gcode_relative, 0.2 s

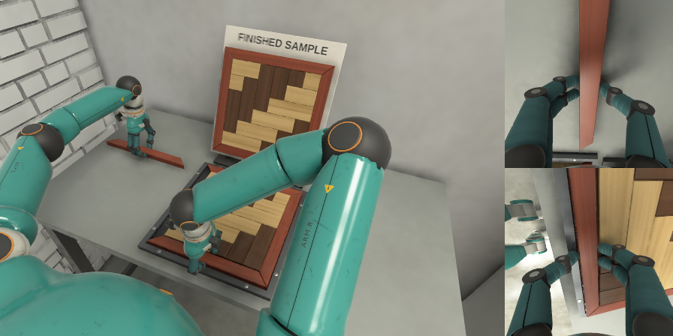R 335 2 36, 20 4 -98, 98 -2 20, 28, tips 0 -24 145, 12 22 146, -12 21 146. L 641 405 20, -1 -1 -100, 100 -2 -1, 28, tips 0 24 146, 12 -21 147, -12 -21 147. Base. Camera -3 -226 680, 71 25 -66, 36 -93 3

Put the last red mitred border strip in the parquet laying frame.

T1 G91 G1 X0.0 Y0.2 Z1.8 A0.0 B0.0 C0.0 S34.5
T1 M100 (thumb) 0.0 -2.1 0.4
T1 M100 (index) 0.0 2.4 0.1
T1 M100 (middle) 0.0 2.3 0.1
T2 G91 G1 X0.0 Y0.0 Z0.0 A0.0 B0.0 C0.0 S11.0
T2 M100 (thumb) 0.0 -6.7 -4.0
T2 M100 (index) 0.0 4.2 -3.0
T2 M100 (middle) 0.0 4.5 -3.4
